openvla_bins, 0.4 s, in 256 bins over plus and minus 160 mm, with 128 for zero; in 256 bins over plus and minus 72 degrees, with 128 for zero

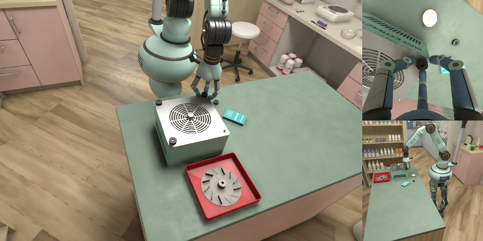R 95 -108 861, -7 67 74, 96 -15 23, 33, tips 0 -25 147, 21 13 147, -21 12 147. Base. Camera 1560, 7 -67 -74

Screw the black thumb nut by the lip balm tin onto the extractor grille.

128 128 128 134 71 65 44 128 132 128 125 125 128 131 125 128 128 128 128
